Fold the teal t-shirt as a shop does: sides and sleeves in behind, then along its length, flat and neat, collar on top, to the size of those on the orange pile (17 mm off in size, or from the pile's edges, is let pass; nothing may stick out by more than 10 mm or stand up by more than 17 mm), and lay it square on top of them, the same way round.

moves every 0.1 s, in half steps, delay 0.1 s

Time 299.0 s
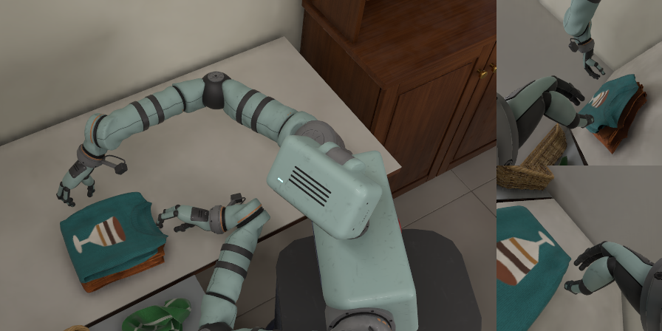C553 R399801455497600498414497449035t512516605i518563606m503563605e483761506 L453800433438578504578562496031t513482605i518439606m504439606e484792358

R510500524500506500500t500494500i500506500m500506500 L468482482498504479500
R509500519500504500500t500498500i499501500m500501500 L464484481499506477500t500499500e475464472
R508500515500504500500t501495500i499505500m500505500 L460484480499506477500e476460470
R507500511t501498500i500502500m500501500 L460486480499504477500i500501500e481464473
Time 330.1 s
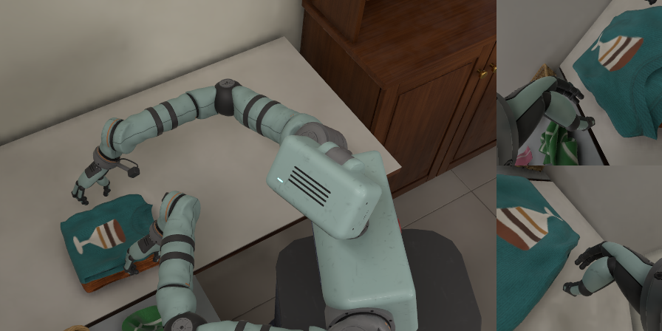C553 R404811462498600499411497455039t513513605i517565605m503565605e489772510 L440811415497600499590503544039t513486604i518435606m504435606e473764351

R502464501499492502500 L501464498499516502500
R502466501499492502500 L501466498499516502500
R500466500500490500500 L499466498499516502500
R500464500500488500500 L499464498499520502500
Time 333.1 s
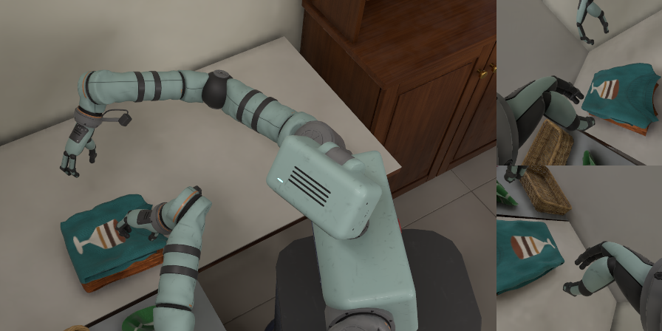C553 R402783463497600495438494422039t513513605i517565605m503565605e483762506 L442786419479598504596521483039t513486604i518435606m504435606e472761340

L537514517503496518500
L538516518503496518500
L538516518502494520500
L537516517502494520500
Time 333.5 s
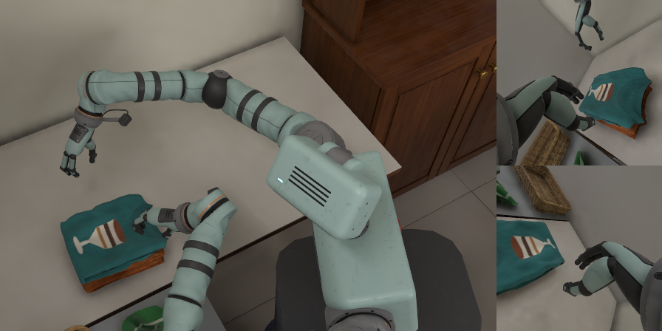C553 R402783463497600495438494422039t513513605i517565605m503565605e483762506 L450790424464593505592537488039t513486604i518435606m504435606e472764346

L535516517502496520500
L531516516501496517500
L529516513501496517500
L528518511501496517500
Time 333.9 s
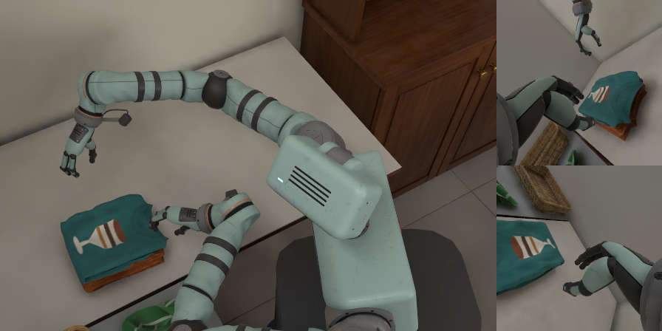C553 R402783463497600495438494422039t513513605i517565605m503565605e483762506 L456793427452588505587548491039t513486604i518435606m504435606e474770353

L528520511503496518500
L528522511502498520500e520550523
L528524511502498521500e527564521
L528526511502496521500e531564522
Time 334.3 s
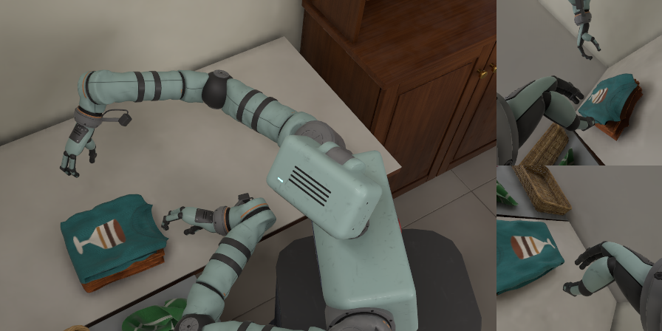C553 R402783463497600495438494422039t513513605i517565605m503565605e483762506 L461798430440580505580560493039t513486604i518435606m504435606e479782358

L530526511502496521500e532556520
L528524511502496521500e530548517
L524524509501496519500e529540515
L520522508501498517500e523530513
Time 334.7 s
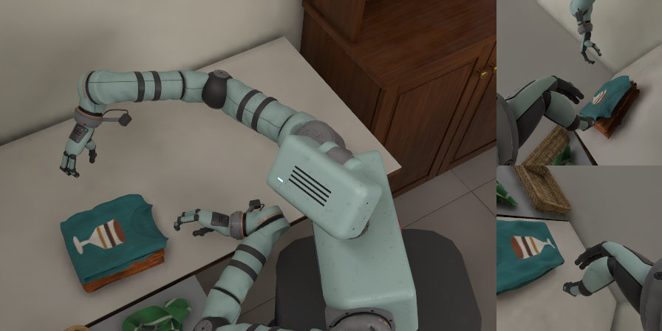C553 R403783463497600495438494422039t513513605i517565605m503565605e483762506 L467805433427568503568573497039t513486604i518435606m504435606e487794362

L517516505500498515500
L513510504501498511500
L510506503500500506500
hold
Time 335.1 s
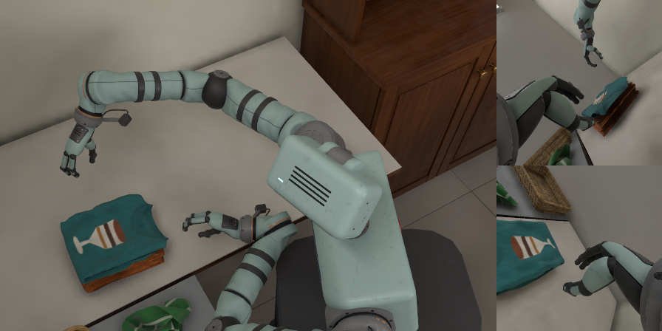C553 R402783463497600495438494422039t513513605i517565605m503565605e483762506 L469808435421562503562579498039t513486604i518435606m504435606e490798364

hold
hold
R503498497
R504502493500502500500t500501500
R503506489500506500500
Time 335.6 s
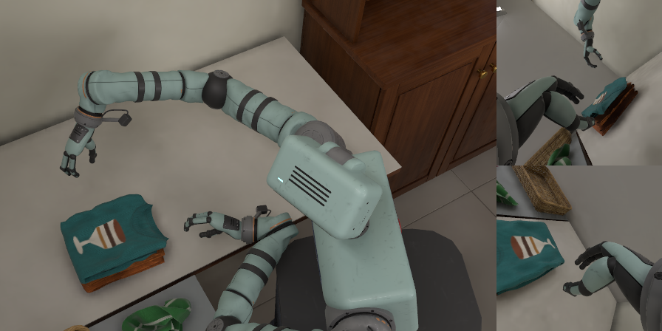C553 R403783463497600495438494422039t513513605i517565605m503565605e483762506 L469808435421562503562579497039t513486604i518435606m504435606e490798364

R502508486500508500500
R503512482502510501500t500505500i500497500m500499500
R504516478502512501500t500502500i500498500m500498500
R504520478500514500500t500503500i500498500m500499500
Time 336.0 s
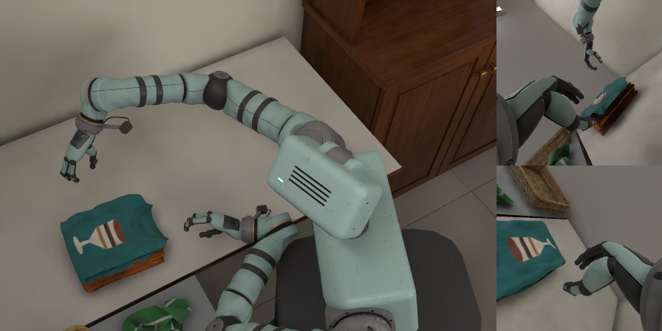C553 R403787459497600497432495427035t513516605i517563605m503564605e484763506 L469808435421562503562579497039t513486604i518435606m504435606e490798364

R503522478501514498500t500507499i500495499m500497500
R503524476501514498500t500501500i500499500m500500501
R504524474500514500500t500504499i500497500m500498500
R505524476500514500500t500497500i500501500
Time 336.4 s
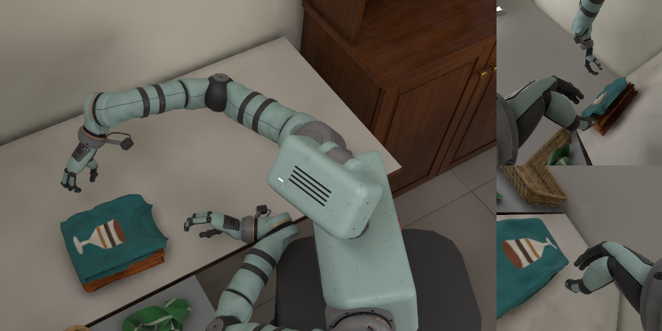C553 R403793455497600497424496435030t513520604i517561605m503563605e484766506 L469808435421562503562579497039t513486604i518435606m504435606e490798364

R506524479500514500500t500498500m500498500
R506524481500512500500i500501500
R503524484502510501500
R502520486500508500500
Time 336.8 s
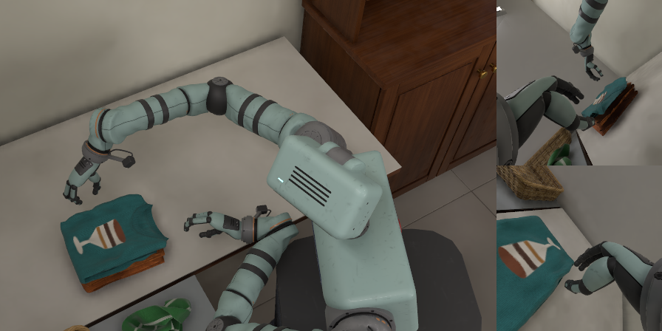C553 R403799451497600498419496441030t513518604i517561605m503561605e484768505 L469808435421562503562579497039t513486604i518435606m504435606e490798364

R505518491500504500500
R504518495500502500500
R504518495500502500500
R503518497
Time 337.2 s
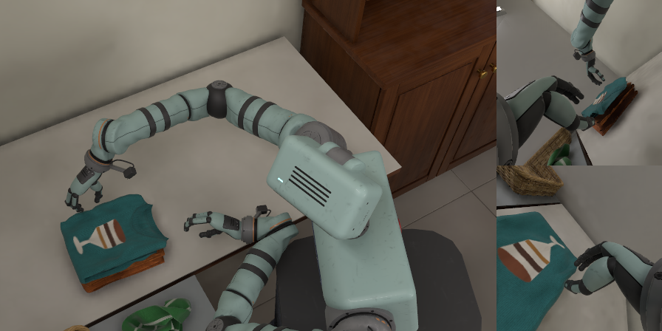C553 R404804449497600498417497444031t513518604i517561605m503561605e484771505 L469808435421562503562579497039t513486604i518435606m504435606e490798364

R503518497500502500500
R503518497
R502516499
R502514499
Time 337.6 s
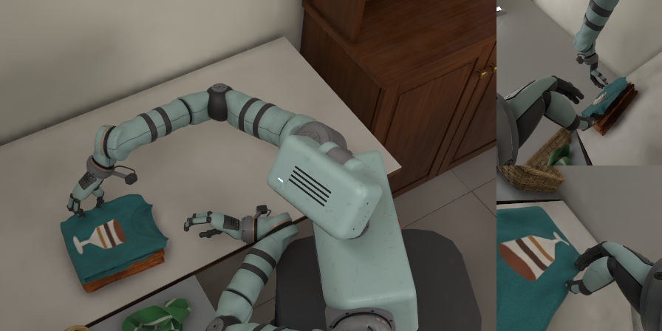C553 R404809449498600498416497445031t513518604i517561605m503561605e484773505 L469808435421562503562579497039t513486604i518435606m504435606e490798364

R503514497
R503512497
R503510497
R503508497
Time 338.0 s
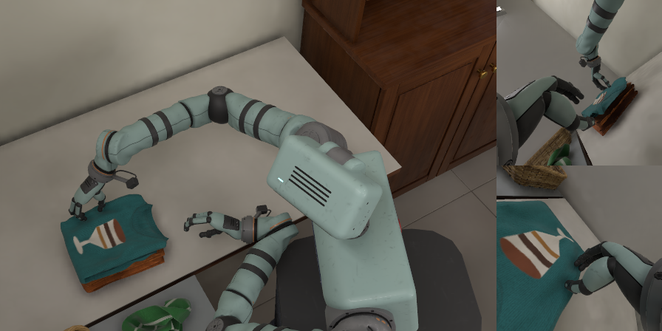C553 R404812449498600498416497445031t513518604i517561605m503561605e485775504 L469808435421562503562579497039t513486604i518435606m504435606e490798364

R502508499
R502506499
R503502497
hold
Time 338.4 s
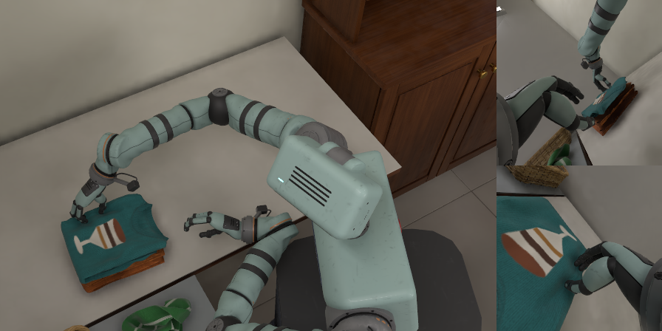C553 R404815449497600498416497445030t513518604i517561605m503561605e485776504 L469808435421562503562579497039t513486604i518435606m504435606e490798364

hold
R502498499
hold
R502496499t499500501
R502492499
R502486499
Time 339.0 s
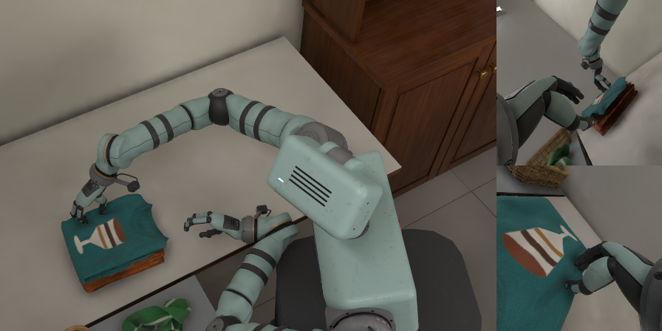C553 R404814449498600498416497445030t512518605i517561605m503561605e485775504 L469808435421562503562579497039t513486604i518435606m504435606e490798364

R502480499
R502476499
R501476498t501500499
R501472498
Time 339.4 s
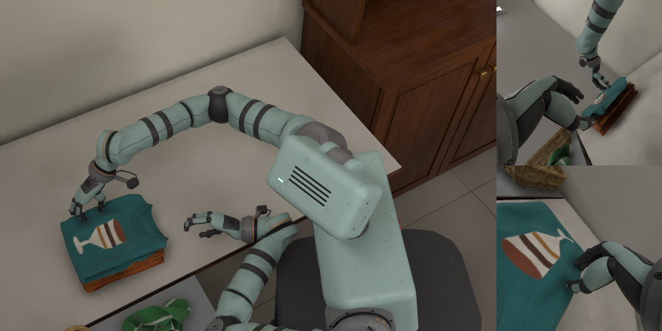C553 R404810449498600498416497445030t513518605i517561605m503561605e484774505 L469808435421562503562579497039t513486604i518435606m504435606e490798364

R501468498
R501464496
R501462496
R501468498
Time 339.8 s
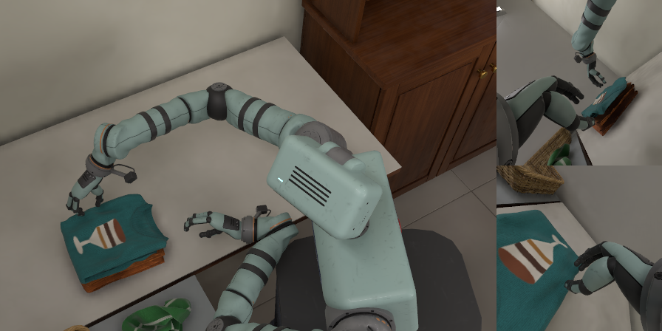C553 R404804449497600498416497445030t513518604i517561605m503561605e483770505 L469808435421562503562579497039t513486604i518435606m504435606e490798364

R501476498
R501486498
hold
hold
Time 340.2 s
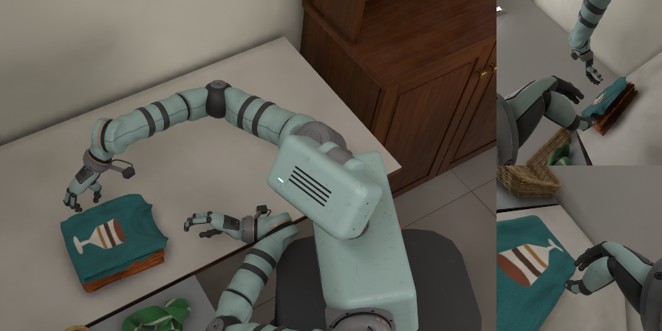C553 R403801449498600498416497445030t513518604i517561605m503561605e483769504 L469808435421562503562579497039t513486604i518435606m504435606e490798364

R502496499 Lt500501500m500499500e503504497
R504492501t500498500i500501500m500501500 L501492496501500498500t500502500i500499500
R505488506499498502500 L501488496501500496500m500499500
R503486509499496502500t500497500i500503500m500503500 L501486496500502494500t500502500i500498500m500498500e497500495
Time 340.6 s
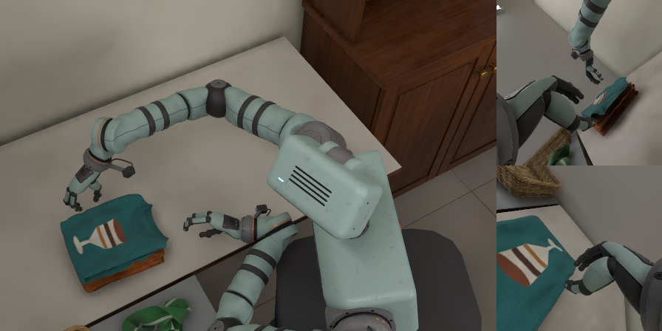C553 R404799450497600497417496444033t513517604i517562605m503562605e483768505 L469807434423564503564577497041t512488604i518434606m504434606e490799363

R505484512499496502500i500502500 L499482496500502492500e498502493
R504480514499494502500t500497500i500503500m500503500 L499478496501502490500t500502500i500498500m500498500
R506478516500492500500 L499474496500502487500t500502500i500498500m500498500
R505476518500492500500t500497500i500503500m500502500 L498472493500502487500t500502500
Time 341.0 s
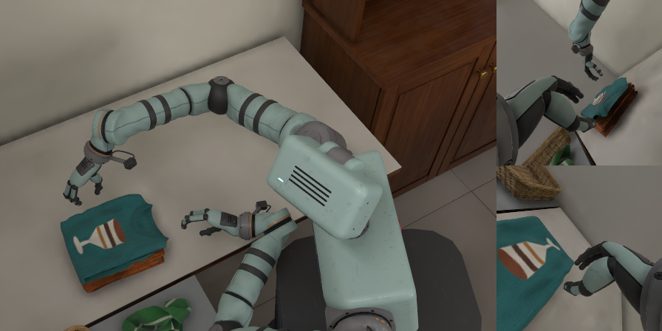C553 R404796453496600497420495441038t513514604i517565605m503565605e485767507 L469803434428569504569572496045t512489604i518432606m504432606e490799362

R507474519499492502500t500496500i500503500m500503500 L498472493498502487500t500503500i500497500m500497500
R506472521499492502500t500498500 L497472495498504485500
R508470523499492502500t500496500i500504500m500505500 L497470495499504483500t500504500i500496500m500496500
R508470521498490501500t500498500i500502500m500502500 L497470495498502485500t500502500i500498500m500498500e490486499
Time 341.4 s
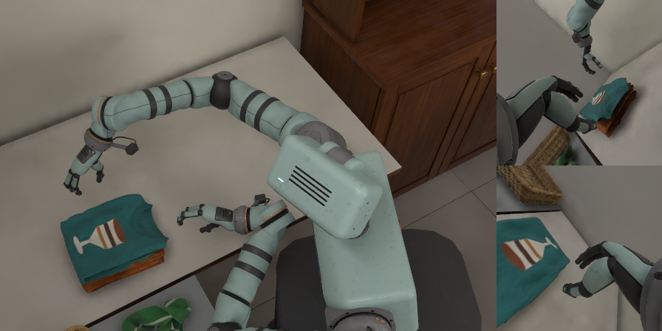C553 R405791458495600496424494436045t513511604i518568605m503568605e487765509 L468798433437578505577563494051t512492604i518429606m503429606e489798362

R506472521498490501500t500495500i500505500m500505500 L497470495498502485500t500504500i500496500m500496500e487482500
R506472523499490502500t500498500i500502500m500502500 L495470494498504485500i500498500m500498500e489484501
R508470521499492502500t500494500i500506500m500505500 L498470493498504485500t501504500i500496500m500496500e491488502
R509472519499492502500t500498500i500502500m500501500 L498472493500502485500e494490505
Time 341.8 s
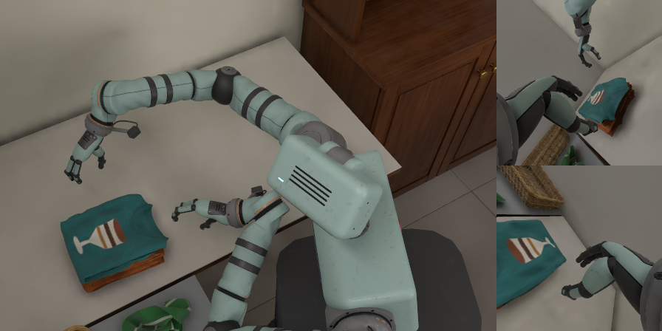C553 R406785463494600494429492430053t512507604i518572605m503572605e488763511 L467792432447585505584553491058t512496604i518425606m503425606e488796362

R507472519499492502500t500494500i500505500m500505500 L497474495500502485500t500504500i500496500m500496500e494490505
R507474519498492501500t500498500i500501500m500502500 L497476495498504487500t500503500e494490505
R507478517500492500500t500495500i500505500m500505500 L499476496497502489500t500503500i500497500m500497500e500494506
R506478514500494500500t500498500i500502500m500502500 L501478496499502489500t500503500m500497500e507502511
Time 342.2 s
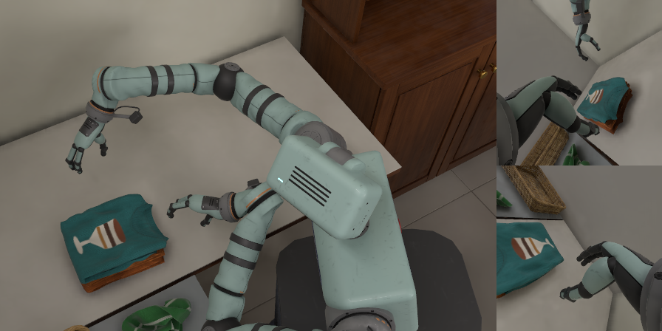C553 R407780468494600493434491426063t512502604i518578605m503577605e489761512 L466787431458591505590543488067t513500604i518421606m503421606e488796365

R505480512499494502500t500496500i500504500m500504500 L501482496500502492500e511508512
R506484508t500498500i500502500m500502500 L501486496500500494500i499499500e513510512
R505488506500498500500t500497500i500502500m500503500 L501490496499500496500e510506509
R504492501 L501494496e503502503
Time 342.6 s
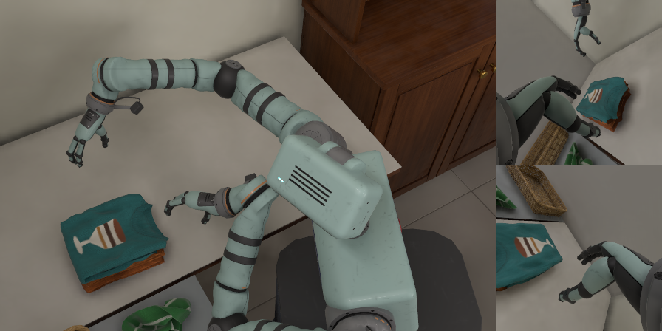C553 R408778470493599492436490424069t512498604i518580605m503580606e490759513 L466785431462593505592538487070t513502604i517419606m503419606e492798368

R502494499i500501500 L501496498500500500500e498498499
L502496499e496496499
L505496497500500500500e495494496
Le493494496
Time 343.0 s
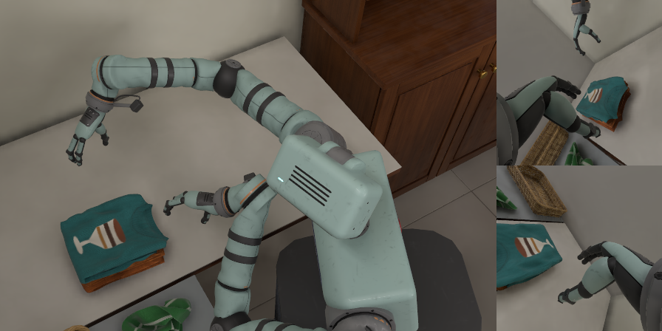C553 R408777470494599492436490424071t512498604i518581605m503581605e490759513 L466785431463593505592538487070t513502604i517419606m503419606e493799368

L502496499
hold
hold
hold
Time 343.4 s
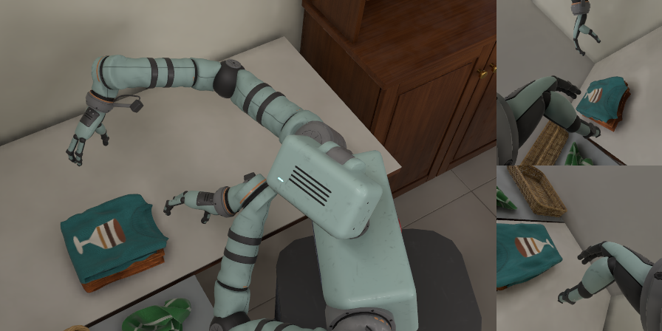C553 R408777470494599492436490424071t512498604i518581605m503581605e490759513 L466785431463593505592538487070t513502604i517419606m503419606e492799368

hold
hold
hold
L503496497
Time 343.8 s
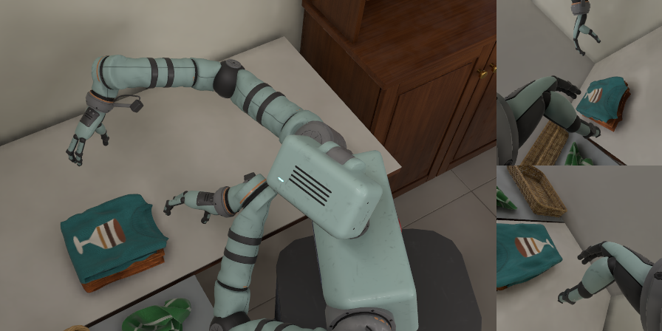C553 R408777470494599492436490424071t512498604i518581605m503581605e490759513 L466785431463593505592538487070t513502604i517419606m503419606e492799368

hold
hold
hold
hold
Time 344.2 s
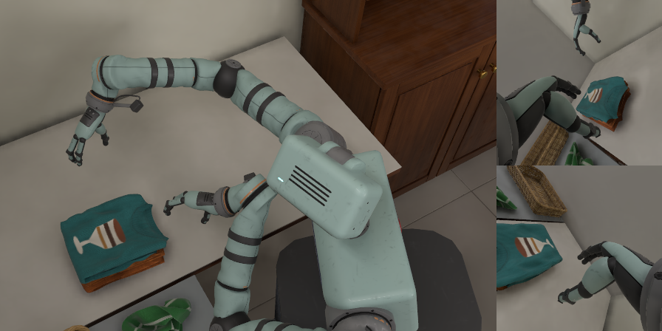C553 R408777470494599492436490424071t512498604i518581605m503581605e490759513 L466785431463593505592538487070t513502604i517419606m503419606e492799368

done
